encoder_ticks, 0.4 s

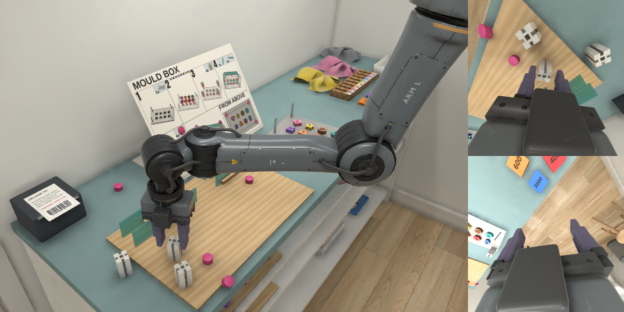R joints 36 -4 -7 66 3 -102 5, 619 -169 198, 0 0 -100, 0 -100 0, 94. L joints 2 10 72 83 26 -93 60, 134 680 62, 0 0 -100, 36 93 0, 41. Torso joints 652. Base. Camera -431 673 655, 81 -18 -57, -21 -98 1
2455,1999,1968,2804,2080,882,2110,94,2067,2159,2866,2989,2349,992,2732,41,652,0,0,2048

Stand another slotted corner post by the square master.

2455,1999,1968,2804,2080,882,2110,94,2081,2157,2879,2956,2343,1027,2724,1,652,0,0,2048
